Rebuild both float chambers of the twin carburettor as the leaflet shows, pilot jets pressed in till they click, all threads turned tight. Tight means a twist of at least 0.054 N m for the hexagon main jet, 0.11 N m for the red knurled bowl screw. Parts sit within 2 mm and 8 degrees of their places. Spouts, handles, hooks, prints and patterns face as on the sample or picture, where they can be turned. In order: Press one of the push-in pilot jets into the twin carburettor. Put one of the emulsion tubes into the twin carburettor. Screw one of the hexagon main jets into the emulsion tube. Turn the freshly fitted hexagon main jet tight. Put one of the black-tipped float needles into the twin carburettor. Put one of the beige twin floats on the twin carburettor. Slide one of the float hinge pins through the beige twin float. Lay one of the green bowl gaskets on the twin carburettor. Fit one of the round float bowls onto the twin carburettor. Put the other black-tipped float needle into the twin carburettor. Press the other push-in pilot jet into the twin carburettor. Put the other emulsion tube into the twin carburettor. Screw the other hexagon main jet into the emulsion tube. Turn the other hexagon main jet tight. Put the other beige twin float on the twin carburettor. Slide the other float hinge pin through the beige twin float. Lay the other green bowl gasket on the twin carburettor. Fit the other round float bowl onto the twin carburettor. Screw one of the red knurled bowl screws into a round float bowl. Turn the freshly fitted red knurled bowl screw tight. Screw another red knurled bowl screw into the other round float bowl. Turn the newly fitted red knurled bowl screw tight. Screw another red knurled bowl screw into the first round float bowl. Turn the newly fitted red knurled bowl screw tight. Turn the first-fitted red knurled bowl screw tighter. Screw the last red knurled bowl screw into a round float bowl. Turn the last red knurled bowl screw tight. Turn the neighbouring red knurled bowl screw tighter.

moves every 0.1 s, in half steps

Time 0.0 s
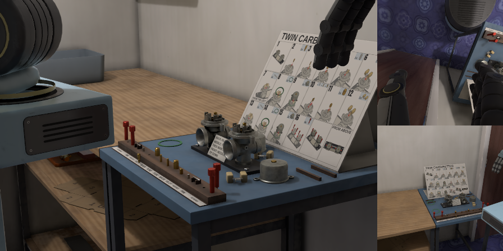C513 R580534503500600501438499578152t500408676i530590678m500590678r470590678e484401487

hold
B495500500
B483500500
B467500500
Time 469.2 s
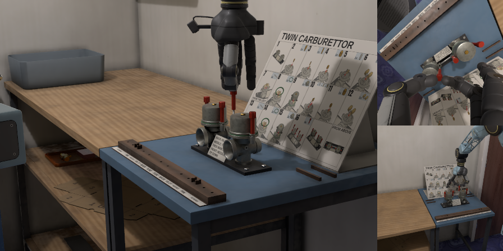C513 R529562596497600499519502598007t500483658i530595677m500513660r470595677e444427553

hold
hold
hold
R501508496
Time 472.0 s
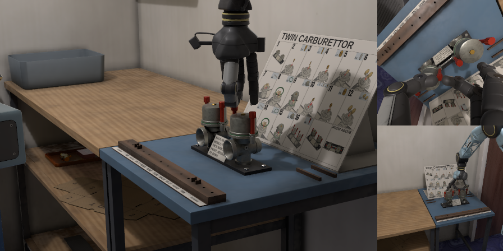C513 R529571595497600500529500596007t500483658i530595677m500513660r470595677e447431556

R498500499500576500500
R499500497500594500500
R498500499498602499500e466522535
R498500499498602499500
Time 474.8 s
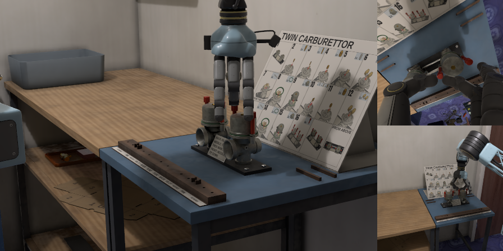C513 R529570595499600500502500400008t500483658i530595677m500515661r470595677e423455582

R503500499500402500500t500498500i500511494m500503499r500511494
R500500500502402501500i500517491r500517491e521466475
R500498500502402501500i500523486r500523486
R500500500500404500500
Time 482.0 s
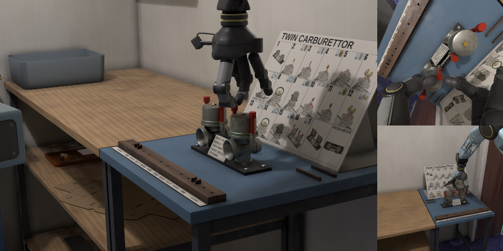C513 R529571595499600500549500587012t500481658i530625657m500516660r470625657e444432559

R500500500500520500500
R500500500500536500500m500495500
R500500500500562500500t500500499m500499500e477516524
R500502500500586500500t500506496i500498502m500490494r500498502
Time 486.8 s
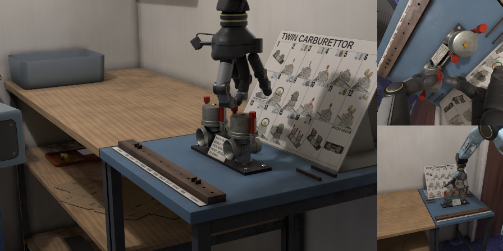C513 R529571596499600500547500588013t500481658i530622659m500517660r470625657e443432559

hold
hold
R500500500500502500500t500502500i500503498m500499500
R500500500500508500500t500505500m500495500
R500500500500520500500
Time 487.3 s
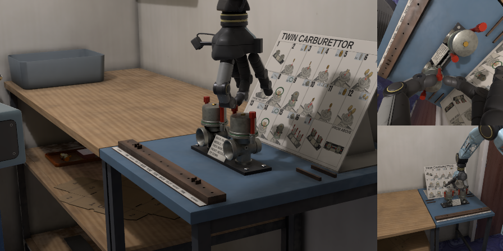C513 R529571595499600500548500588012t500482658i530623658m500517660r470625657e443432559

R500500500500536500500t500500499m500495500
R499500502500562500500t500500499m500499500
R497500501500586500500t500503497i500498502m500495497r500498502e471522531
R498500499500598500500i500496504r500496504
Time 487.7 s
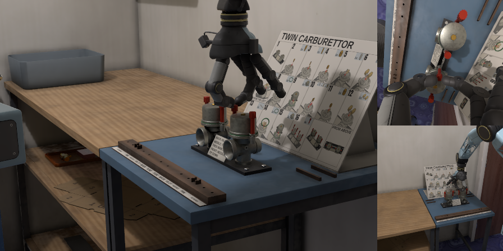C513 R529571595499600500579501561007t500482658i530624657m500513660r470624657e440435563

R499502497500600500500t500505498i500494505m500494497r500494505e467530536
R499500497500602500500m500493496
R499500497500602500500t500505498m500492496
R499502497500600500500i500496503m500490495r500496503e472532533
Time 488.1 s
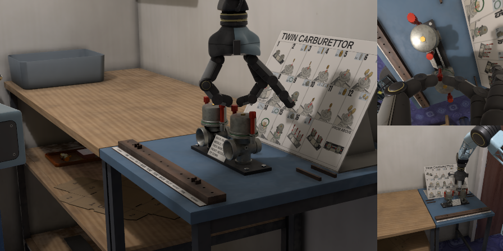C513 R529571595499600500600501504007t500484658i530618662m500514661r470619662e434440569

R499502497499598502500t500505497i500495504m500489494r500495504
R499502497499598502500r500495504
R497502497500598500500t500506497i500496503m500488493r500496503e473534531
R496502499500598500500
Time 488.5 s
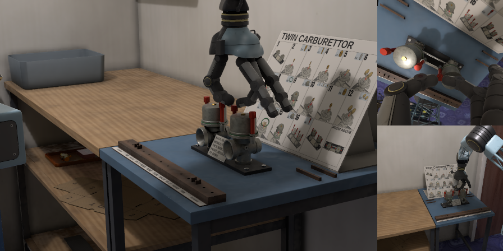C513 R530571595499600501574501433007t500484658i530613666m500514661r470613666e429447575

R496502499500596500500t500507496i500497502m500487492
R496502499499596502500m500485492r500498501e477538526
R496502499499594502500
R496502499497592501500t500508495i500497501m500484490r500497502
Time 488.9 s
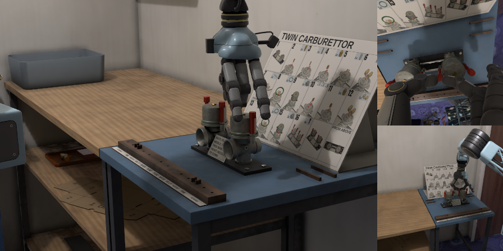C513 R530571595499600500516501401007t500484658i530611668m500514661r470611668e425454581

R494502498500592500500e480534523
R494502500500592500500t500509495i500497502m500483490r500497502
R496502501499570502500m500482489r500497502
R496502501499536502500
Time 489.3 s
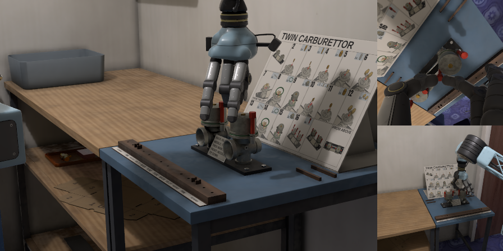C513 R530571594500600501458500409007t500484658i530608669m500514661r470608670e422460585

Rt500511494i500497502m500481488r500497501
Rm500480487r500498501
Rt500511493i500497501r500498501
Rt500508495i500499501m500485491
R495500503500494500500t500502499i500501500m500495498r500499500
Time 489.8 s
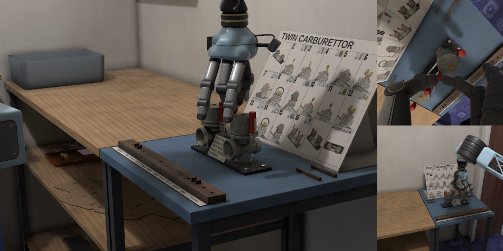C513 R530571594499600501453500412007t500484658i530604671m500514661r470605671e421460585

R495498503500484500500t500499500i500502499m500501500r500501500e497500501
R495496503500454500500
R497494501498426499500t500498500m500502500
R503494499500408500500e516464478
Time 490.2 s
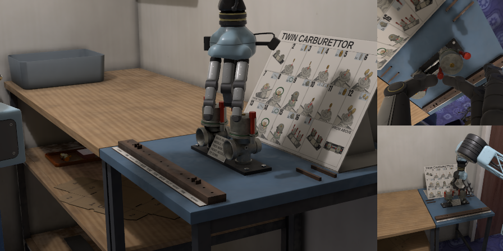C513 R529570595499600500479500402009t500483658i530606671m500515661r470606671e422457583

R503496499500404500500t500498500i500503498m500502500r500502498
R500500500500404500500i500510493r500510493
R500500500500404500500i500514490r500513491e518466476
R500500500500404500500i500513491m500500499r500514490
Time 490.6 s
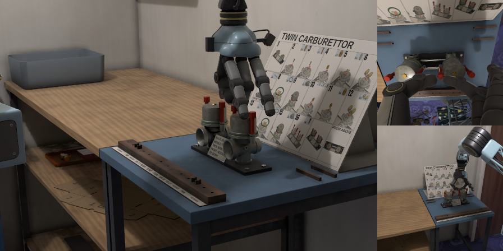C513 R529570595499600500544500410012t500481658i530614665m500517661r470614666e426450578

R500500500500404500500i500509493r500509492
R500498500502402501500i500505496r500506495e522466471
R501498498502402501500r500503497
R500500500500400500500i500502498r500505496
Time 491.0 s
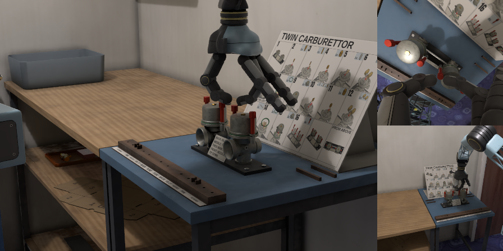C513 R529570595499600500587501451012t500481658i530624658m500516660r470621660e430444573

R502500501501400498500r500503497
R501498498501400498500e524470470
R501498498500400500500i500503497
R500500500500400500500
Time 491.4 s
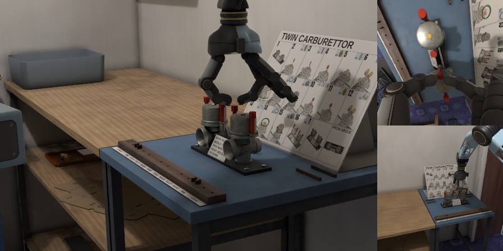C513 R529570595499600500596501527012t500481658i530622659m500516660r470625657e436437567

R502500501500400500500e531476468
R502504501500400500500
R499508502500406500500
R500506500500438500500
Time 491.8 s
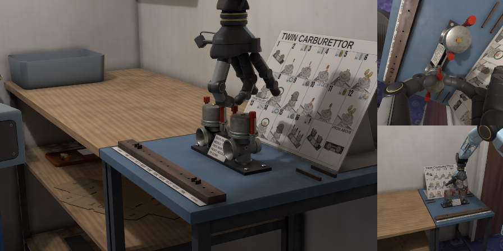C513 R529571596499600500557501582012t500481658i530622659m500516660r470625657e442433560

hold
R498498499500496500500
R500502500
hold
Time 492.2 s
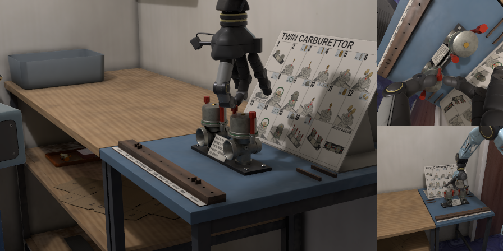C513 R529571595499600500547501588012t500481658i530622659m500516660r470625657e443432559

R500500500500502500500t500504500i500502498m500497500
R500500500500506500500t500505500m500495500
R501500498500514500500t500505500e493504508
R503500499502526501500t500499499m500495500
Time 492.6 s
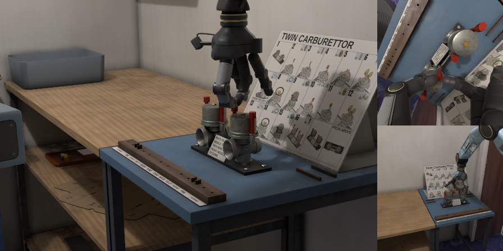C513 R529571595499600500549501587007t500483659i530622660m500514660r470625657e443432559

R502502501500548500500t500503497m500495497r500499501
R500502500500576500500t500510493i500499500m500485490r500493506e474520527
R498502499500594500500t500517490i500496503m500477484
R498500499500602500500t500518489i500493505m500475482r500492506
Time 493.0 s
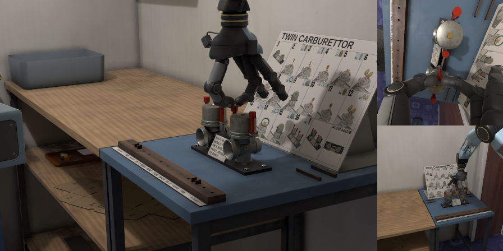C513 R529571595499600500584500554007t500483658i530617664m500513660r470620661e439436564

R498500499500602500500t500518489i500494504m500474482r500492506e467530536
R498500499500600500500i500497502m500473481r500492506
R497502501500600500500i500499500r500492505
R499502502499600502500r500492505e472536535
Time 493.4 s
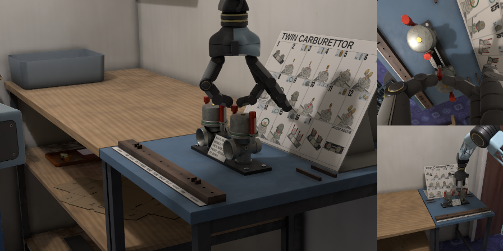C513 R529571595499600501599501487006t500484659i530606672m500513661r470611668e433441570

R499502502497598501500r500492505
R497502501498598499500t500518488i500504497r500492505
R499502502500598500500r500492505e474534529
R499502502500596500500r500493504
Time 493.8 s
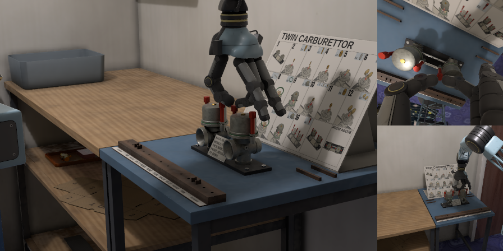C513 R529571595499600500568501427006t500484659i530602674m500514661r470601673e428448576

R499502502499596502500e476538528
R499502502500594500500
R500502500498594499500
R500502500498592499500e481538525
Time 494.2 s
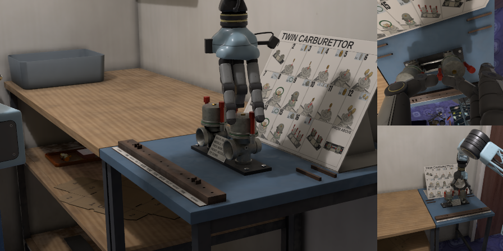C513 R529571594500600500508500400006t500484659i530602674m500514661r470597676e424455581

R500502500499594502500
R500502500499586502500e485534520
R500502500500554500500
hold
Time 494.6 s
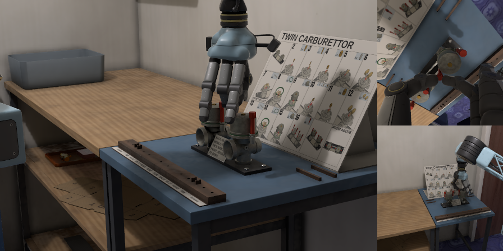C513 R529571595499600500455500411006t500484659i530602674m500514661r470597676e421461585

R500502500500502500500
hold
Rt500517489i500506497m500473481
R500500500500496500500t500508495i500503498m500486492
